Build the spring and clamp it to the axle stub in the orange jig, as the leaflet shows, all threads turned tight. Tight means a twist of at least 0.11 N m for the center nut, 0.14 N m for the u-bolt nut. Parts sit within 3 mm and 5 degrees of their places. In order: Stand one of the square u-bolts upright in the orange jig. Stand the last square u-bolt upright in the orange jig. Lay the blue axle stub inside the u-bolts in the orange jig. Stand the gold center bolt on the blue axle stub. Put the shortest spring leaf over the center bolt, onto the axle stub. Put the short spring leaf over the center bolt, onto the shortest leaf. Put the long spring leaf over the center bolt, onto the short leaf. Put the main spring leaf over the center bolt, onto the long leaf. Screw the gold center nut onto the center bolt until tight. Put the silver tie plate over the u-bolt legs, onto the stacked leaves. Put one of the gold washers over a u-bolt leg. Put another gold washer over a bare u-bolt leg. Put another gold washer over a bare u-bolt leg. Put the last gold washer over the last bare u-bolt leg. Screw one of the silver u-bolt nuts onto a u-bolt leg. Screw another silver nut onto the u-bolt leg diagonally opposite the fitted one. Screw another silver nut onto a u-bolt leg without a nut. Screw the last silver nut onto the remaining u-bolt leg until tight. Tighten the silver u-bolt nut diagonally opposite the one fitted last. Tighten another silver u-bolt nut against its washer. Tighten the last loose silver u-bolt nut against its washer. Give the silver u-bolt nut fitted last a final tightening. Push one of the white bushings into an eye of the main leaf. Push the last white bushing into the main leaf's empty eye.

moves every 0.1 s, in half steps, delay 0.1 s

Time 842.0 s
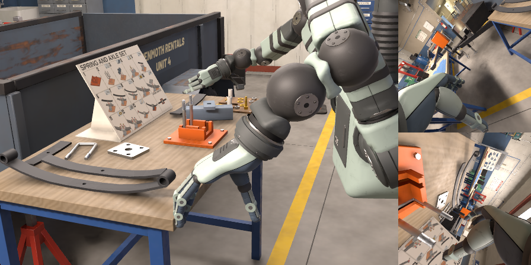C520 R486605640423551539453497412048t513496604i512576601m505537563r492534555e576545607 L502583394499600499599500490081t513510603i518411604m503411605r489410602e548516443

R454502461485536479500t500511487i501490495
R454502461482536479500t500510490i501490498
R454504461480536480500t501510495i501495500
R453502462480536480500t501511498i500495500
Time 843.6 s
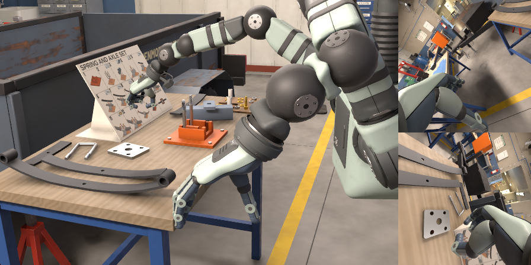C520 R450612612500597524400500499013t514521590i514557591m505536562r492534555e538543578 L502583394500600500599500490081t513510603i518411604m503411605r489410602e548516443

R460526470473536504500
R467548477481528504500
R478568483486520503500
R489576491493510503500
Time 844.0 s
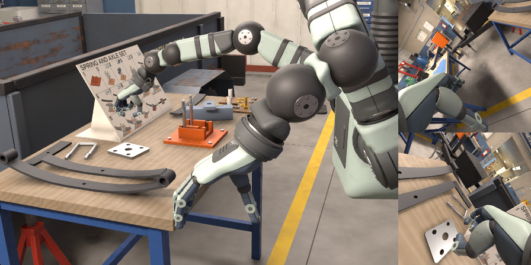C520 R440617605502600504403501525014t514521590i514558591m505537562r492534555e530553575 L502583394500600500599500490081t513510603i518411604m503411605r489410602e548516443

R498570496
R503552499
R504532500
R503514499
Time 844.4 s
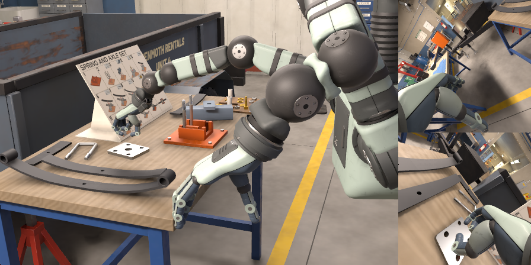C520 R438632603501600500405501532014t514521590i514558591m505537562r492534555e527562576 L502583394500600500599500490081t513510603i518411604m503411605r489410602e548516443

R504504498
hold
hold
hold
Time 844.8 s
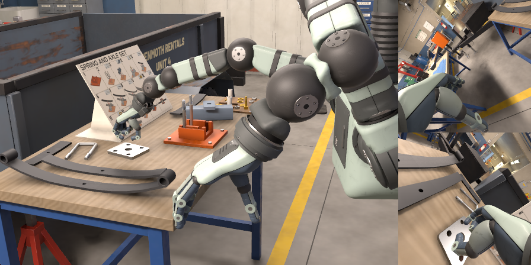C520 R438635603501600500405501531014t514521590i514558591m505537562r492534555e527563576 L502583394500600500599500490081t513510603i518411604m503411605r489410602e548516443

hold
R503500502
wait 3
B501498502
B503489507
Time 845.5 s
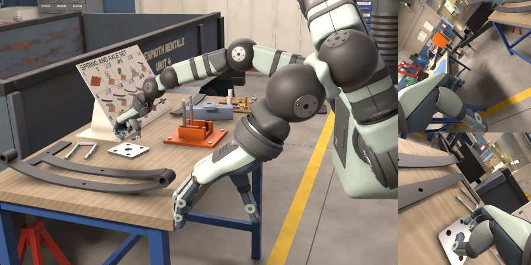C520 R438635604501600500405501531014t514521590i514558591m505537562r492534555e527563576 L502583394500600500599500490081t513510603i518411604m503411605r489410602e548516443

B508477514
B513465522
B517455528
B520447533
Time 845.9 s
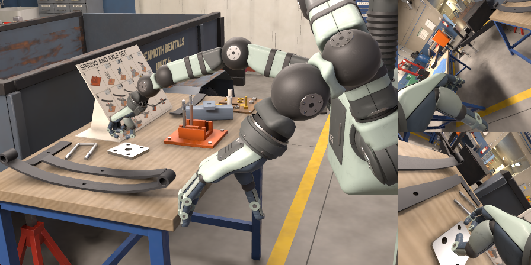C520 R432635605501600500404501528014t514521590i514558591m505537562r492534555e522564582 L504584397499600500600501494081t513510603i518411604m503411605r489410602e548516449

B522441536
B523439538
B523440537
B522444536
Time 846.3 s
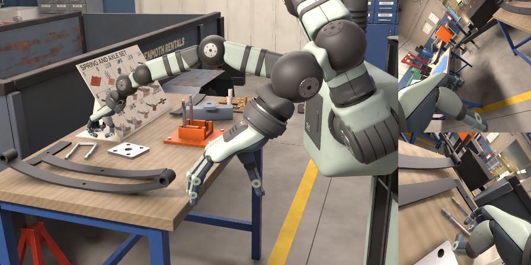C520 R413635612501600500402501518014t514521590i514558591m505537562r492534555e505563597 L506583413500600499600500504081t513510603i518411604m503411605r489410602e545516468

B519449532
B516457527
B512467521
B508479514
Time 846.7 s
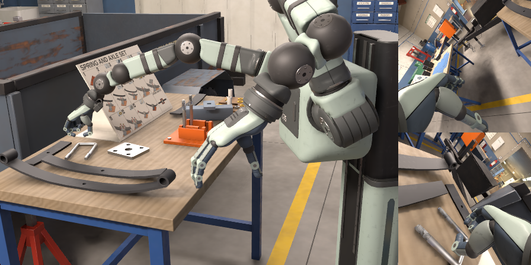C520 R395636616501600500400501508014t514521590i514558591m505537562r492534555e489563610 L507583428500600499599500514081t513510603i518411604m503411605r489410602e541516486

B503490506
hold
hold
hold
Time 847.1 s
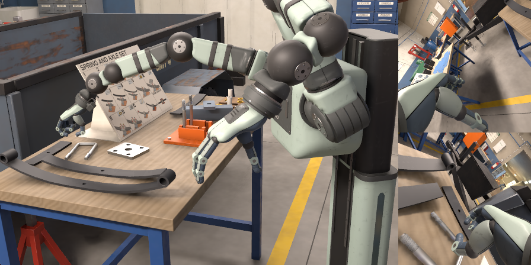C520 R391636617501600500400501505014t514521590i514558591m505537562r492534555e484563613 L508583431500600499599500516081t513510603i518411604m503411605r489410602e540516490

hold
hold
hold
hold
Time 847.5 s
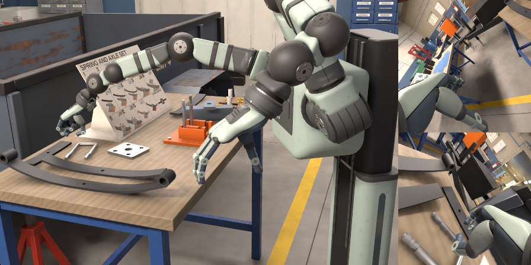C520 R391636617501600500400501506014t514521590i514558591m505537562r492534555e484563613 L508583430500600499599500516081t513510603i518411604m503411605r489410602e540516490

hold
R504508505500502500500
R505520510500504500500
R505524510
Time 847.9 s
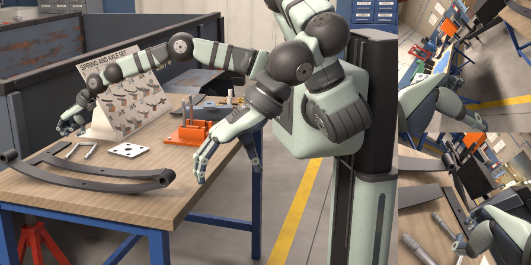C520 R391636617501600500400501506014t514521590i514558591m505537562r492534555e484564613 L508583430500600499599500516081t513510603i518411604m503411605r489410602e540516490

R504518505
R504510500
R503502499
hold
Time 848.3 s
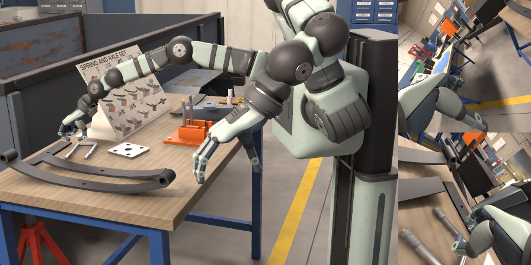C520 R392640618501600500400501507014t514521590i514558591m505537562r492534555e484566614 L508583430500600499599500516081t513510603i518411604m503411605r489410602e540516490

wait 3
R503498499
hold
hold
R500512500498502499500
R497526501497504501500
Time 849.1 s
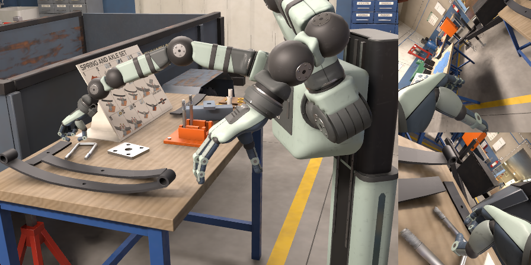C520 R392640618501600500400501507014t514521590i514558591m505537562r492534555e484566614 L508583430500600499599500516081t513510603i518411604m503411605r489410602e540516490

R497536501
R499536502500502500500
R502530501500502500500
R502518501
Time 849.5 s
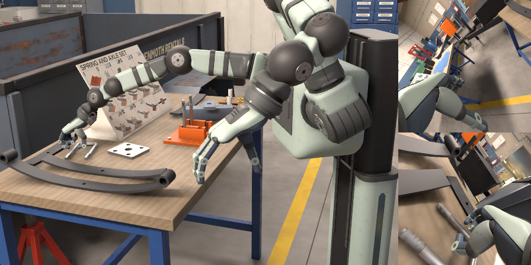C520 R391648618502600499400502510014t514521590i514558591m505537562r492534555e482573613 L508583430500600499599500516081t513510603i518411604m503411605r489410602e540516490

R503506502
R504500500
hold
hold
Rt500502500i500498500
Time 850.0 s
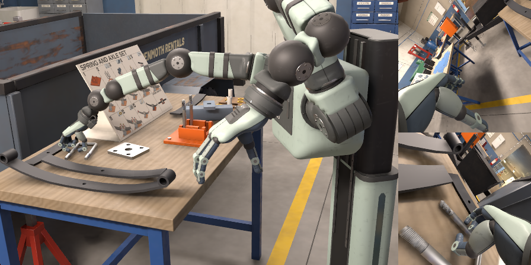C520 R391650619501600499400501510014t514521590i514558591m505537562r492534555e482575613 L508583430500600499599500516081t513510603i518411604m503411605r489410602e540516490

Rt500505500i500495500
hold
Ri501495500
Ri500499500
Rt500501500i500501500
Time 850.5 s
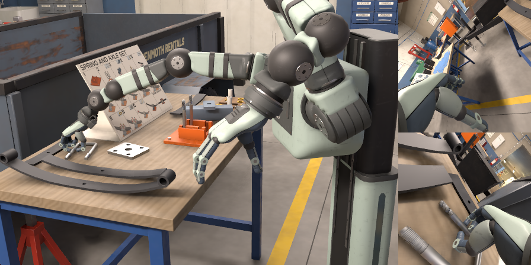C520 R391650619501600499400501510007t514526590i515553592m505537562r492534555e482575613 L508583430500600499599500516081t513510603i518411604m503411605r489410602e540516490

Rt501502500i500501500
Rt501503500
Rt500503500
hold
Rt500503500
hold
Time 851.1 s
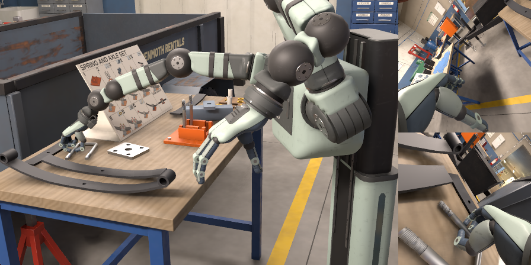C520 R391650619501600499400501510004t514529591i515554592m505537562r492534555e482575613 L508583430500600499599500516081t513510603i518411604m503411605r489410602e540516490

hold
Rt500502500
Rt500502498i500495498m500500499
Rt501509494i502489494m500500497r500500498
Rt502515490i503484491
Rt502516489i503484490m500500497r500500498
Rt502516490i503484491m500500497r500500498
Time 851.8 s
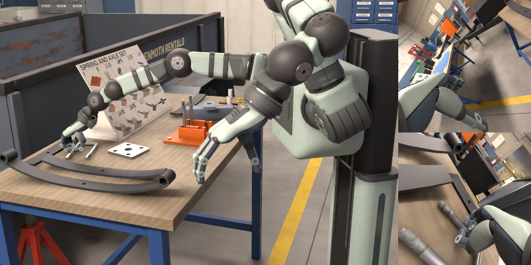C520 R391650619501600499400501510000t515532589i515551591m505537561r492534554e482575613 L508583430500600499599500516081t513510603i518411604m503411605r489410602e540516490

R503494499i502484490r500500498
R503490499t502516490m500500497r500500498
R503486499r500500498
R503482499
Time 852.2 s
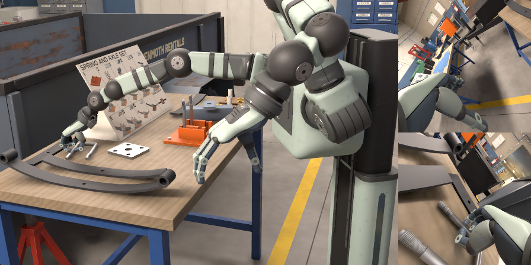C520 R390650619501600499401501510000t515532590i516551591m505537557r492534552e482575613 L508583430500600499599500516081t513510603i518411604m503411605r489410602e540516490

R504476500t503517489m500500498r500500498
R504474500
R504472500
R503472499t502517488m500501498r500501498
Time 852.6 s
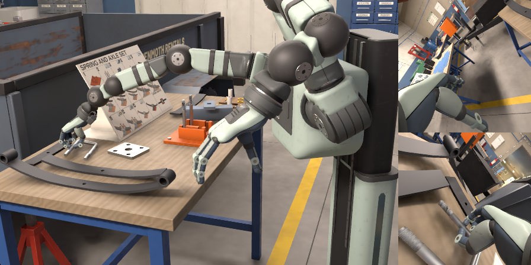C520 R390646619501600499400501510000t516532590i516551591m505537555r492534549e483572613 L508583430500600499599500516081t513510603i518411604m503411605r489410602e540516490

R503476499
hold
R506494499
Rr500501499
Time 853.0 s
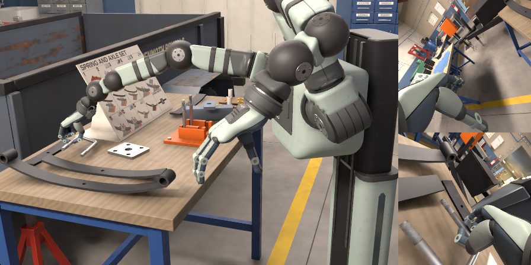C520 R390642619501600499400501510000t516532591i516550591m505538553r492535548e483569613 L508583430500600499599500516081t513510603i518411604m503411605r489410602e540516490

hold
hold
R508486498500494500500
R517478496500488500500
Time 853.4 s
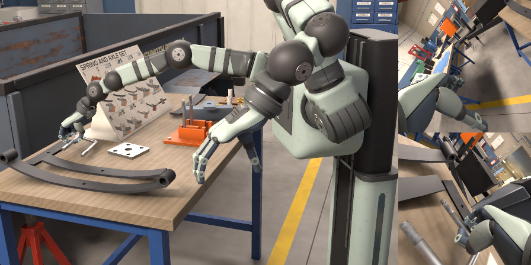C520 R391642619501600499400501510000t516532591i516550591m505538553r492536547e483569613 L508583430500600499599500516081t513510603i518411604m503411605r489410602e540516490

R530472493498478499500
R541474491498468499500
R548474488498458499500
R555476485498452499500
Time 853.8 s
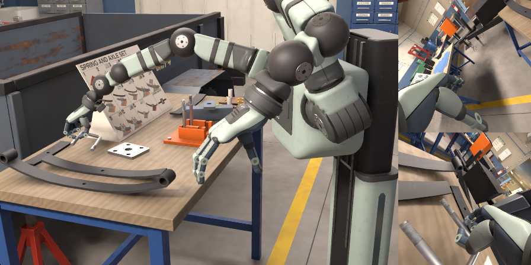C520 R396638617501600498400501494000t516532591i516550591m505538553r492536547e486560618 L508583430500600499599500516081t513510603i518411604m503411605r489410602e540516490

R557476485498450499500
R557478485498450499500
R557478485497450498500
R556478486497450498500
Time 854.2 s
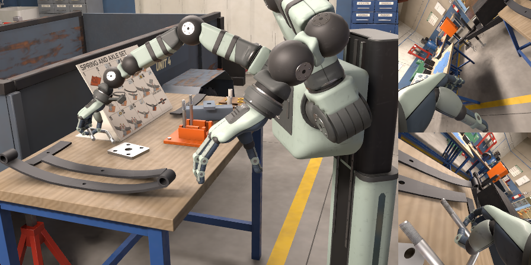C520 R408633613502600497411501455000t516532591i516550591m505538553r492536547e492552625 L508583430500600499599500516081t513510603i518411604m503411605r489410602e540516490

R556478486498448499500
R556478484498448499500
R557478485499450497500
R555478485499450497500
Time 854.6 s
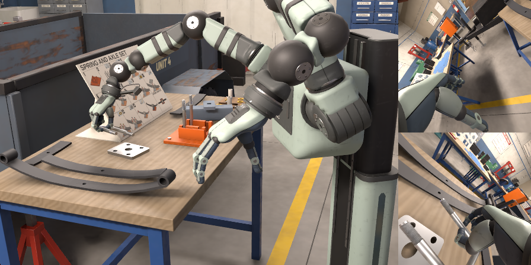C520 R420629610504600496434500425000t516532591i516550591m505538553r492536547e496549630 L508583431500600499599500516081t513510603i518411604m503411605r489410602e540516490

R556478484498450499500
R556480484499450497500
R555478485499450497500t501518487i502484491
R555480485499450497500
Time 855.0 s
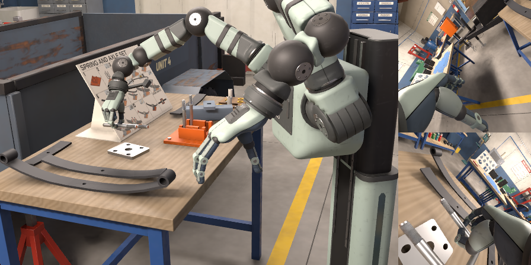C520 R431625607506600497466499406000t516532591i516550591m505538553r492536547e498547631 L508583431500600499599500516081t513510603i518411604m503411605r489410602e540516490

R556480484499450497500
R556478484499450497500
R556478484501450498500
R556478484501450498500
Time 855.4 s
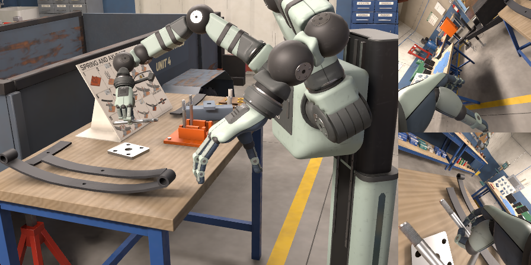C520 R441621604508600498498498400000t516532591i516550591m505538553r492536547e499545631 L508583431500600499599500516081t513510603i518411604m503411605r489410602e540516490

R556478484499450497500
R556480484501450498500
R556480484501450498500
R554478482501450498500
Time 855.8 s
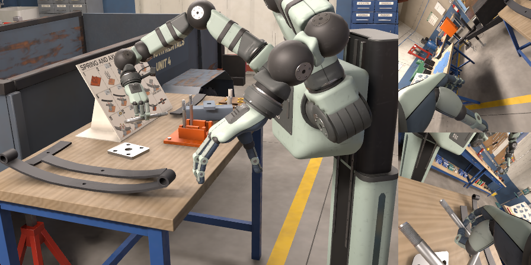C520 R454617601509600502539498408000t516532591i516550591m505538553r492536547e500541627 L508583431500600499599500516081t513510603i518411604m503411605r489410602e540516490

R554478482501450498500
R556480484502450497500
R556480484501450498500
R556480484501450498500
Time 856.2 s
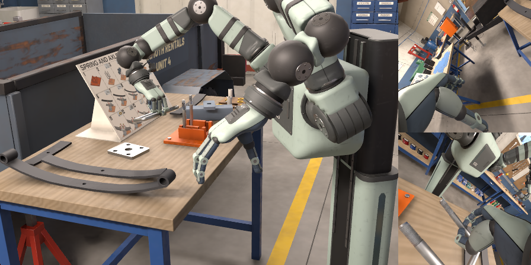C520 R464613598509600505566498425000t516532591i516550591m505538553r492536547e501536620 L508583430500600499599500516081t513510603i518411604m503411605r489410602e540516490

R556482484503450499500
R553488484503452499500
R546504484501458498500e513482420
R538526489501466498500e505496415
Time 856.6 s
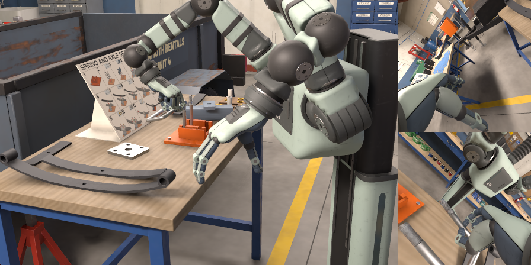C520 R476610594507599509591498458000t516532591i516550591m505538553r492536547e503529605 L508583430500600499599500516081t513510603i518411604m503411605r489410602e540516490

R525554495500478500500
R514578497500490500500
R508588503500496500500
R505584510
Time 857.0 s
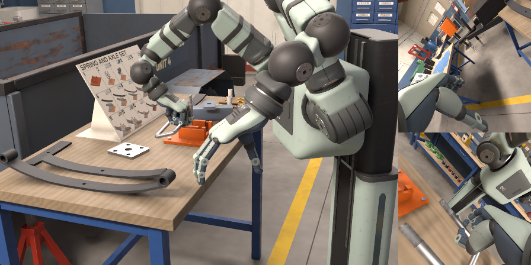C520 R481624593506599510596497471000t516532591i516550591m505538553r492536547e501532588 L508583430500600500599500516081t513510603i518411604m503411605r489410602e540516490

R509566523
R514544533
R516522534t502518486
R514508530
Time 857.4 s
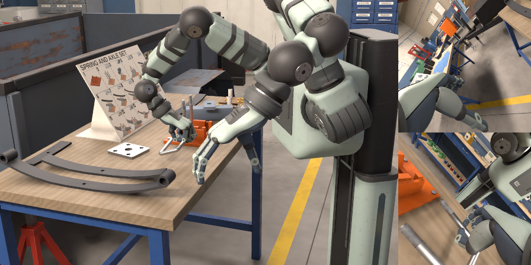C520 R483637598506599510596497471000t516532591i516550591m505538553r492536547e496541582 L508583430500600499599500516081t513510603i518411604m503411605r489410602e540516490

R514502530
R513502532
R513514535
R515526536
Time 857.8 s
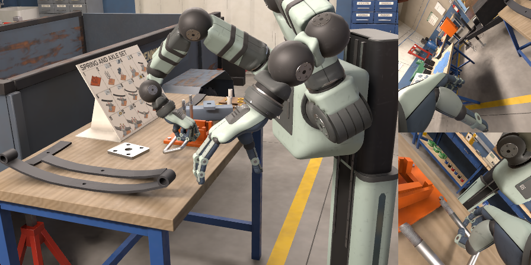C520 R485638605506599510596497471000t516532591i516550591m505538553r492536547e495542582 L508583430500600500599500516081t513510603i518411604m503411605r489410602e540516490

R512532526
R507530514
R504524505
R502520501
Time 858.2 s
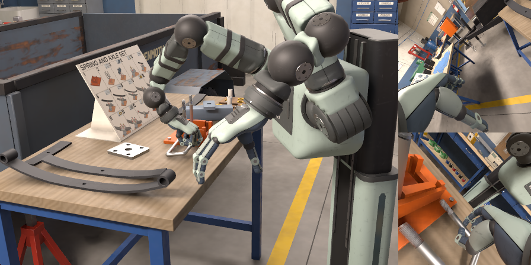C520 R487645609506599510596497471000t516533590i516551592m505538553r492536547e492547583 L508583430500600499599500516081t513510603i518411604m503411605r489410602e540516490

R501512498
R502506501
R502500501
hold
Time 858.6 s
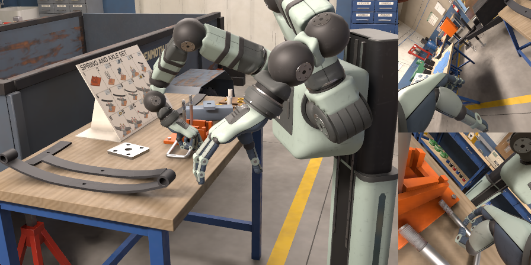C520 R487647609506599510596498471000t515533590i516552592m505538553r492536547e490550583 L508583430500600500599500516081t513510603i518411604m503411605r489410602e540516490

hold
hold
hold
hold
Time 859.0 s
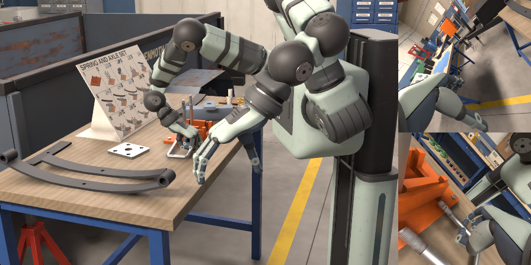C520 R487647609506599510596498471000t515533590i516551592m505538553r492536547e490549583 L508583430500600499599500516081t513510603i518411604m503411605r489410602e540516490

hold
R501500503t503516488i503483488
hold
hold
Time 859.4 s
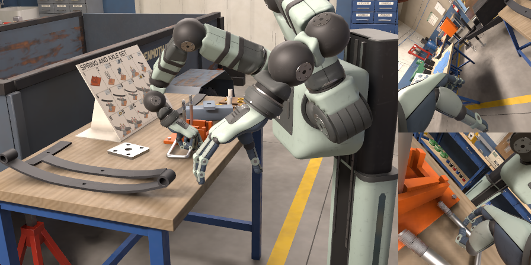C520 R487647609506599510596498471000t515533590i516551592m505538553r492536547e490550583 L508583430500600499599500516081t513510603i518411604m503411605r489410602e540516490

hold
Rt502509495i502491496
Rt499500500i500500501
Ri500501501
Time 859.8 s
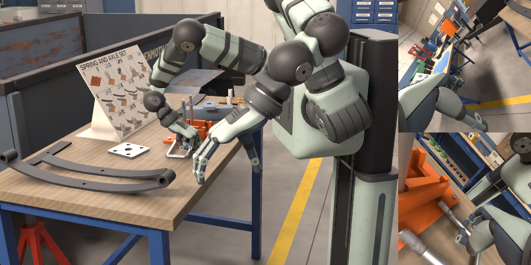C520 R487648609506599510596497471000t515533590i515551592m505538553r492536547e490550583 L508583430500600499599500516081t513510603i518411604m503411605r489410602e540516490

Rt499499499i499501500
Rt500499500i500501500
Rt500499500i500501500
Rt500494500i499505499
Rt500488501i499509499m500499504r500499504
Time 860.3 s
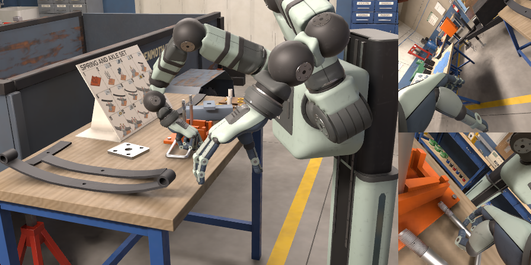C520 R487647609506599510596497471002t514531590i515553593m505538553r492536547e490550583 L508583430500600500599500516081t513510603i518411604m503411605r489410602e540516490

Rm500500505r500497505
Ri500503500m500500505r500498506
Rm500500505r500499505
Rm500499504r500500504
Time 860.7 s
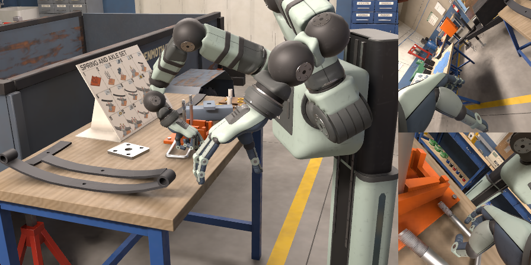C520 R487647609506599510596497471017t514519591i514561592m505538558r492534552e490550583 L508583430500600500599500516081t513510603i518411604m503411605r489410602e540516490

R502494501m500499504
R502482501
R503468499
R503456499
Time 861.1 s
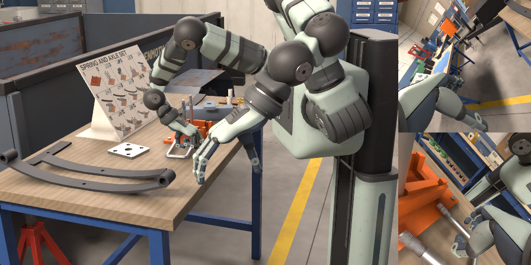C520 R487645610506599510596497471017t514519591i514560592m505537562r492534555e491549583 L508583430500600499599500516081t513510603i518411604m503411605r489410602e540516490

R502454501
R502464501
R502478501
hold
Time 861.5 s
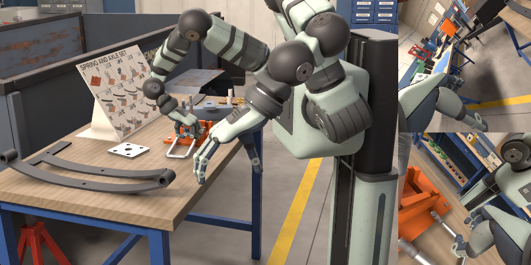C520 R487637609505599510596498471017t514519591i514560592m505537562r492534555e494543583 L508583430500600500599500516081t513510603i518411604m503411605r489410602e540516490

hold
hold
Rt500500501i500501502m500500501
Rt501496506i500507508m499501510
Rt500485513i501518513m499512530
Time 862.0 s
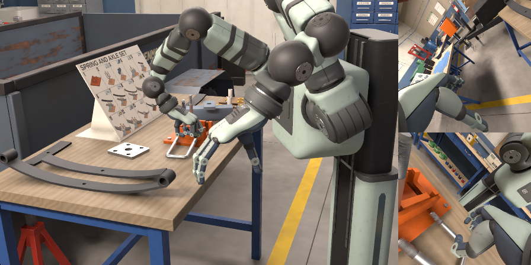C520 R487636609506599510596497471017t514519591i514560592m505537562r492534555e495542583 L508583430500600499599500516081t513510603i518411604m503411605r489410602e540516490

Rt501476512i503523511m499531540
Rt501475506i505521504m501549532
Rt499484500i504509500m501538515
Ri503504499m501524502
